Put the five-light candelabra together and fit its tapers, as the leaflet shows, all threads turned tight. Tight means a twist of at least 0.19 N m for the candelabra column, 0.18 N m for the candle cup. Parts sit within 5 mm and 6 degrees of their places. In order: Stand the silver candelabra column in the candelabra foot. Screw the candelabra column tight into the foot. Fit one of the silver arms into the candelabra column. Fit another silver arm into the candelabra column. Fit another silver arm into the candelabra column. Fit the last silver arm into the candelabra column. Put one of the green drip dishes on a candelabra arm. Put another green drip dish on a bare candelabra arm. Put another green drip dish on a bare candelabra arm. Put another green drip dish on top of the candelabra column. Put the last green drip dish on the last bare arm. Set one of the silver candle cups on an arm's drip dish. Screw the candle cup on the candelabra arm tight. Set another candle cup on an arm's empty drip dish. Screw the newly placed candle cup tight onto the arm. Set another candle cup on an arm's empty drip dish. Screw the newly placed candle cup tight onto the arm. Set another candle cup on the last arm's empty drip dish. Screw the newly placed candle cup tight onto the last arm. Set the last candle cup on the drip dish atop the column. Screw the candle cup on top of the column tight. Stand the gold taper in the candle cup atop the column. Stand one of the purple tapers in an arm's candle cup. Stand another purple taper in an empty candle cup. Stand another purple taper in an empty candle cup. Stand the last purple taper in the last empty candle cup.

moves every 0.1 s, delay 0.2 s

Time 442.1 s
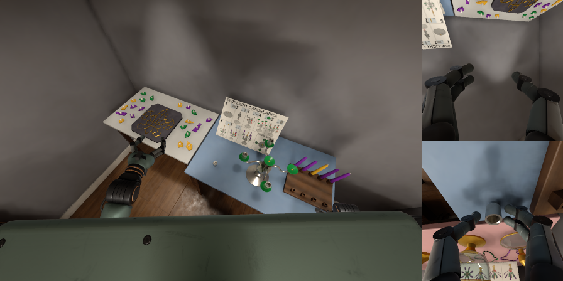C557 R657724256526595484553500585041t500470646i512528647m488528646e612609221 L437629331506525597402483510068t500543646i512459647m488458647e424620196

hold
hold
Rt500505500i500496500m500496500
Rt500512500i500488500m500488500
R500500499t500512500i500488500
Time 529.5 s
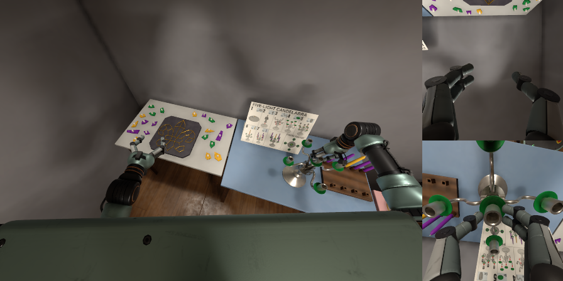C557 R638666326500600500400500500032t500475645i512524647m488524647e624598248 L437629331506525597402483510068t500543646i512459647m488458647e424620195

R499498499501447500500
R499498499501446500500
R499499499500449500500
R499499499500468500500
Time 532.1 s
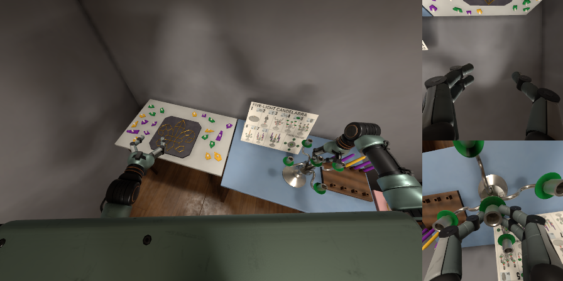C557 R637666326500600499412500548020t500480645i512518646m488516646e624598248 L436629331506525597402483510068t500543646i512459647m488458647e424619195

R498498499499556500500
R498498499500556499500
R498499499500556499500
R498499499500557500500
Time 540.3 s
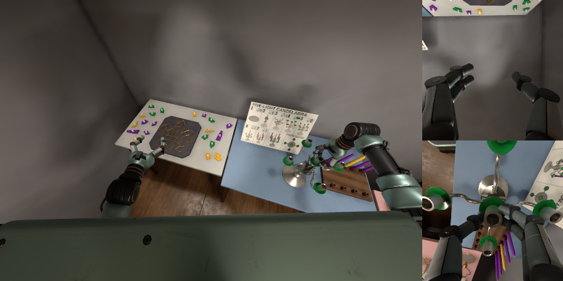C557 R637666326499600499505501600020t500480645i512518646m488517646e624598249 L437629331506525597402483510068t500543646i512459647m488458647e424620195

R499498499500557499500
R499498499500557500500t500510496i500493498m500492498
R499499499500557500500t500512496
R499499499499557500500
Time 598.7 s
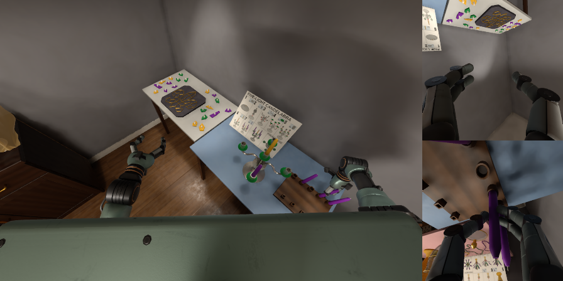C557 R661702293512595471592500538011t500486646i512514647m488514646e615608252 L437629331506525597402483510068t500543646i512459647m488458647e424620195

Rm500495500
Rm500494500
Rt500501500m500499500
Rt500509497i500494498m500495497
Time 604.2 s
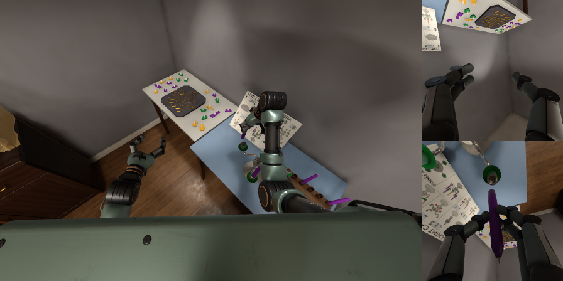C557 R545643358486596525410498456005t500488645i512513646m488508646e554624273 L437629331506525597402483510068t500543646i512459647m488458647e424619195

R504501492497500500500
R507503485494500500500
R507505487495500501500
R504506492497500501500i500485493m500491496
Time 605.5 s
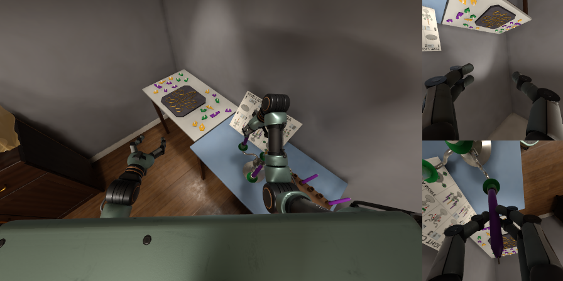C557 R547646353486597518410495456005t500488645i512513646m488508646e557625272 L437629331506525597402483510068t500543646i512459647m488458647e424619195

R499501498
R500502499
R500503499
R501503499
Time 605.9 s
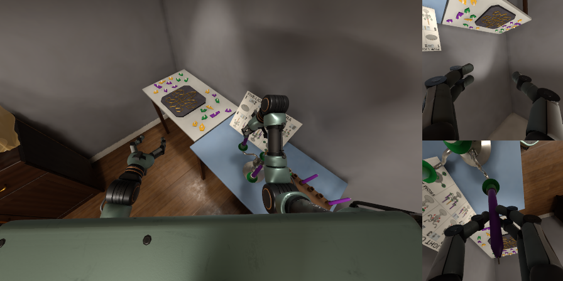C557 R547647353486597518410495456005t500488645i512513646m488508646e557625271 L437629331506525597402483510068t500543646i512459647m488458647e424619195

R501504498
R500505498
R500505499
R500505499
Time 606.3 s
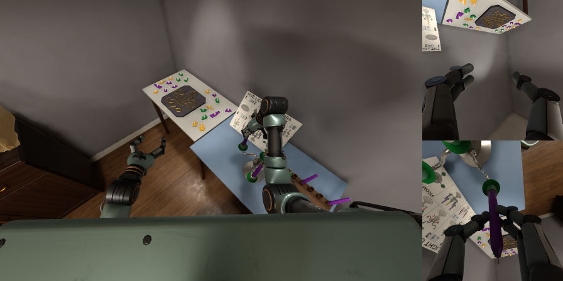C557 R547649353486597518410495456005t500488645i512513646m488508646e557625271 L437629330506525597402483510068t500543646i512459647m488458647e424619195

R501505498
R501505498
R500505499
R500504499
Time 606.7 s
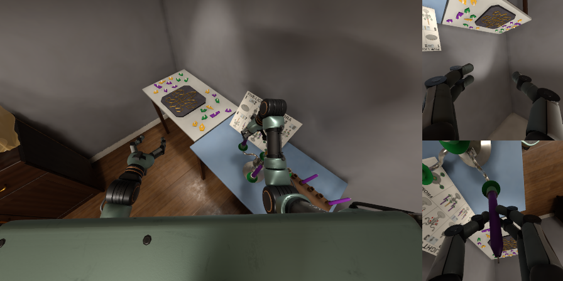C557 R547652353486597517410495456005t500488645i512513646m488508646e557626270 L437629330506525597402483510068t500543646i512459647m488458647e424619195

R500503499
hold
R500499499t500516492i500483492m500490496
R501499499t500517491i500482491m500489495
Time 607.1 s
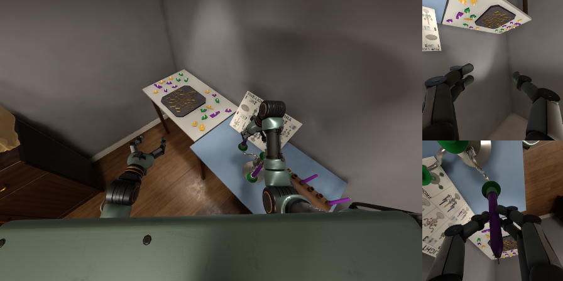C557 R547653353486597518410495456005t500488645i512513646m488508646e557626269 L437629331506525597402483510068t500543646i512459647m488458647e424619195

hold
hold
hold
hold
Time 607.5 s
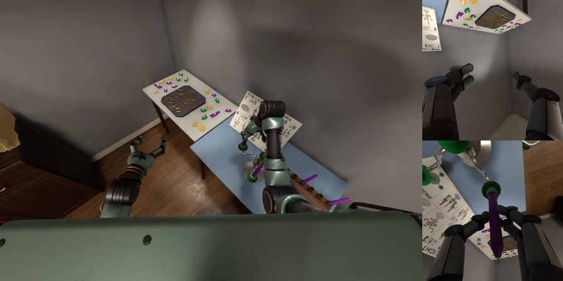C557 R547653353486597518410495456005t500488644i512513646m488508646e557626269 L437629331506525597402483510068t500543646i512459647m488458647e424619195

Rt500514494i500485494m500491497
Rt500505498i500494498m500497499
Rt500499500i500501500m500501500
Rt500498500i500502500m500502500
Rt500497500i500503500m500503500
Rt500496500i500504500m500504500
Rt500492500i500508500m500512500
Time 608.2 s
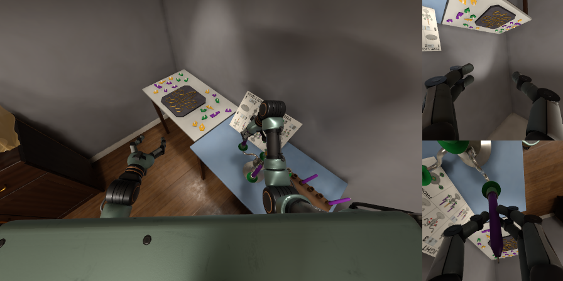C557 R547653353486597518410495456009t500486645i512515646m488509646e557626269 L437629331506525597402483510068t500543646i512459647m488458647e424619195

Rm500513500
Ri500503500m500508500
hold
hold
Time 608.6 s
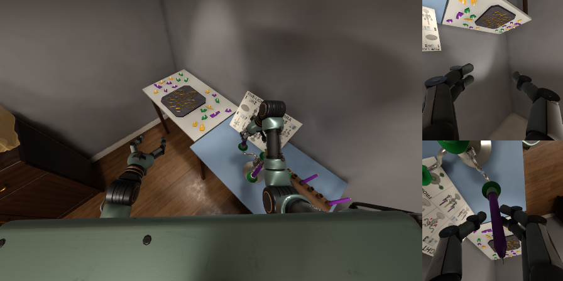C557 R547653353486597518410495456024t500479645i512522646m488519646e557626269 L437629331506525597402483510068t500543646i512459647m488458647e424619195

hold
hold
R497496504
R494492510
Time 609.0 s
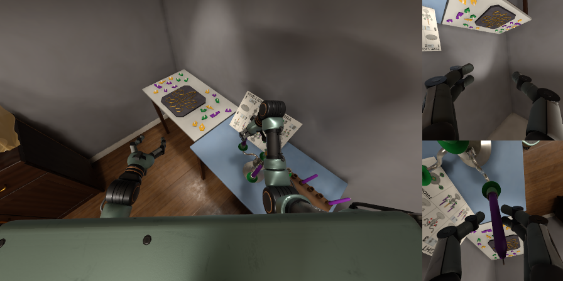C557 R547653353486597518410495456027t500478645i512522646m488522646e557626269 L437629331506525597402483510068t500543646i512459647m488458647e424619195

R492489515
R492488518
R490486521
R492485522500503501500
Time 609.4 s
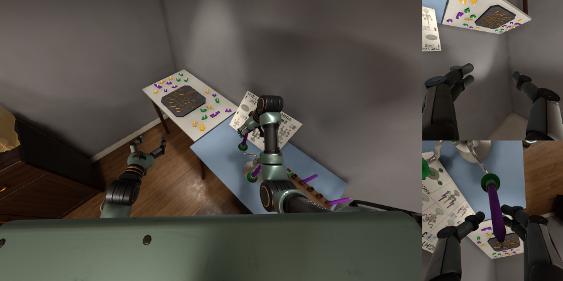C557 R544650358486597517410495456027t500478645i512522646m488522646e555624273 L437629331506525597402483510068t500543646i512459647m488458647e424619195

R509488518498518502500
R531493512495534503500
R551498505494541504500
R563499500494542504500
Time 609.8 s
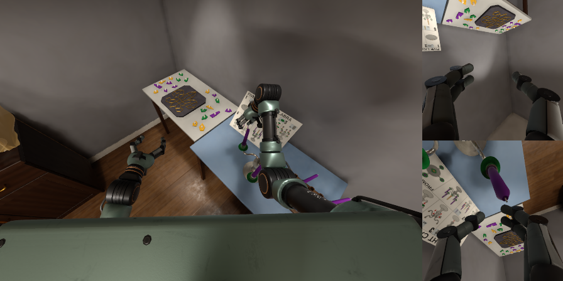C557 R546645366487598517404492472027t500478645i512522646m488522646e555619282 L437629330506525597402483510068t500543646i512459647m488458647e425619195

R567502493495539503500
R564504485496535503500
R560508476497530501500
R557509470497527500500
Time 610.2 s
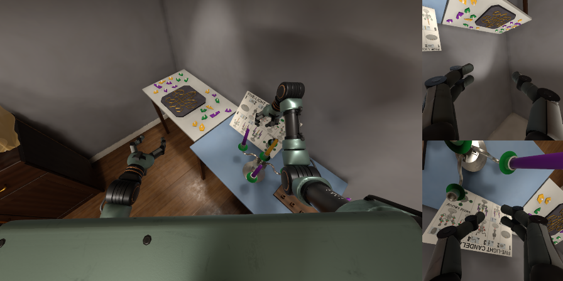C557 R571646366492598515405487530027t500478645i512522646m488522646e572617283 L437629330506525597402483510068t500543646i512459647m488458647e424619195

R554512466498524499500
R553514464498521498500
R550517461498518497500
R549519460499517496500
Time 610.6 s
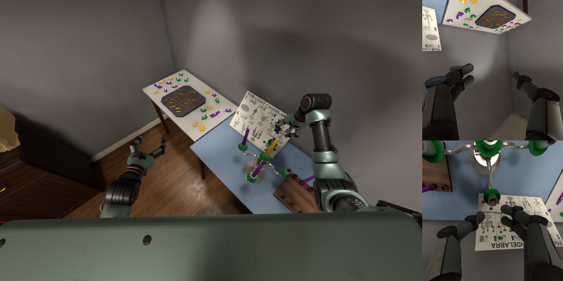C557 R595651354498599514424489564027t500478645i512522646m488522646e594616271 L437629330506525597402483510068t500543646i512459647m488458647e424619195

R546520460499515495500
R545522459499515493500
R543524459500514492500
R543526458500514492500
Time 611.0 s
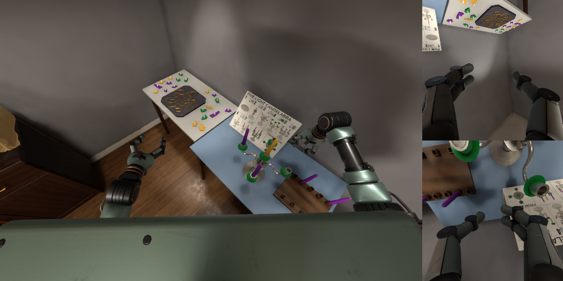C557 R616659337507599511441495580027t500478645i512522646m488522646e613610254 L437629331506525597402483510068t500543646i512459647m488458647e424619195

R540525460501515492500
R539525461501516491500
R528519471502515492500
R518514479503514494500
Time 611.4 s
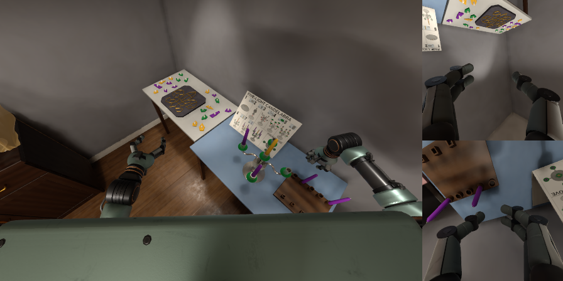C557 R634671320521597509460500591027t500478645i512522646m488522646e624598239 L437629331506525597402483510068t500543646i512459647m488458647e424620196

R510508488502510497500
R505504493501506498500
R501501497501503499500
R500500498501502499500
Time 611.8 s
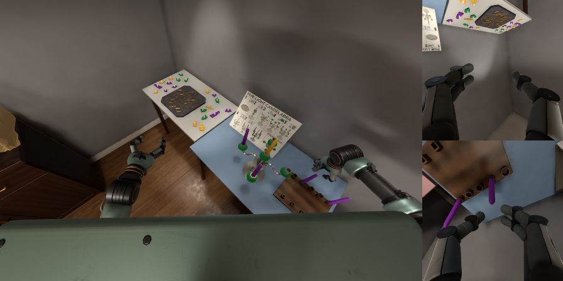C557 R642676313530595507477500597027t500478645i512522646m488522646e627595233 L437629331506525597402483510068t500543646i512459647m488458647e424620196

hold
hold
hold
hold
hold
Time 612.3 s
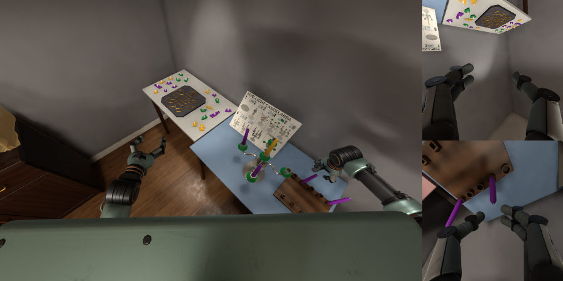C557 R643677312531595507479499598027t500478645i512522646m488522646e627595233 L437629331506525597402483510068t500543646i512459647m488458647e424620195

R498498500
hold
R498499500
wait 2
R500512500499500500500
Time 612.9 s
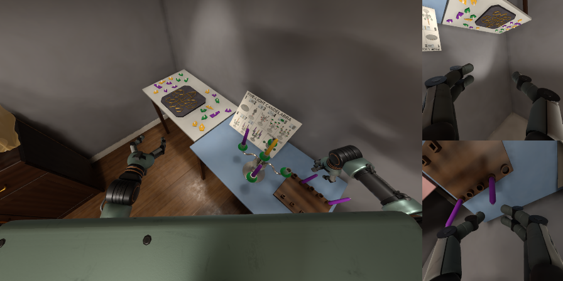C557 R642677312531595507479499598027t500478645i512522646m488522646e626595233 L437629331506525597402483510068t500543646i512459647m488458647e424620195

R500526500
R498530499
R498527499
R499525500500500500500
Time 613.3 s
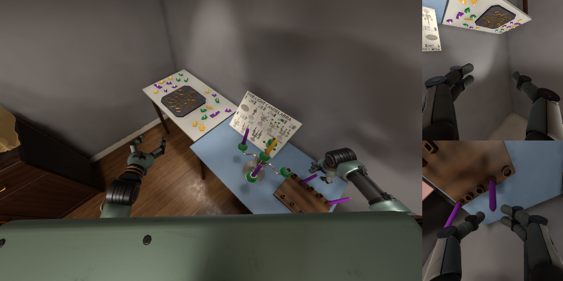C557 R642684313530595506479500598027t500478645i512522646m488522646e622601234 L437629331506525597402483510068t500543646i512459647m488458647e424620196

R499523499
R499521499
R499521499
R499516499
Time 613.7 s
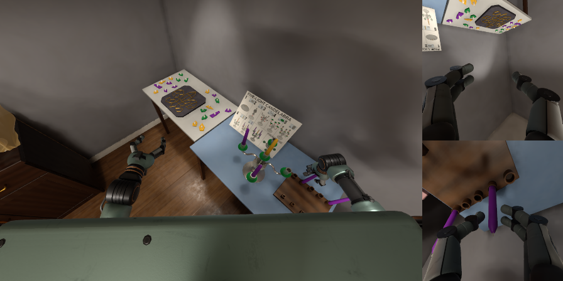C557 R642695312530595506479501598027t500478645i512522646m488522646e614610235 L437629331506525597402483510068t500543646i512459647m488458647e424620195

R499510499
R500504500
hold
R500500499
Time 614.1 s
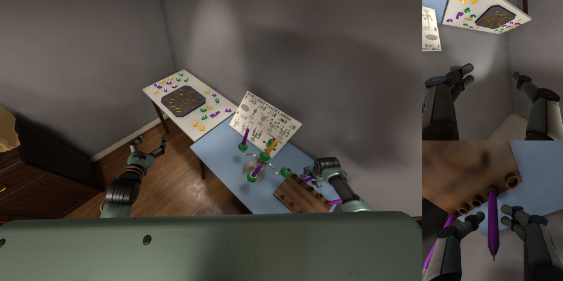C557 R642701313530595506479500598027t500478645i512522646m488522646e610614237 L437629331506525597402483510068t500543646i512459647m488458647e424620195

hold
R499499499
hold
Rt500503500i500496500m500497500
R500499499m500496500
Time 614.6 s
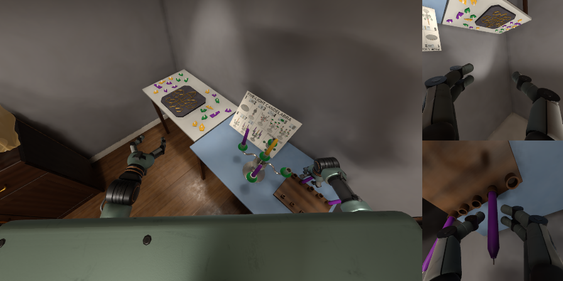C557 R642701313530595506479500598027t500478645i512522646m488522646e610614238 L437629331506525597402483510068t500543646i512459647m488458647e424620195

Rt500503500i500496500
R500499499t500503500i500496500m500496500
Rt500503500i500496500m500496500
Rt500503500i500496500m500496500
Rt500503500i500496500m500496500
